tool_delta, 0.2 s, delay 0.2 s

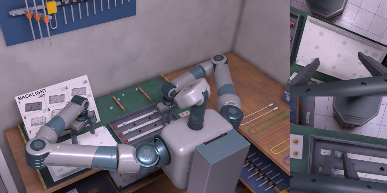R 159 1358 1382, 0 100 0, -85 0 -53, 26. L -293 1265 1147, 0 100 0, -48 0 -88, 128. Base. Camera 1393, 1 64 77, 100 -2 0

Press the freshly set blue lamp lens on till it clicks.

R500500494500500500505 L500500500 B500500500
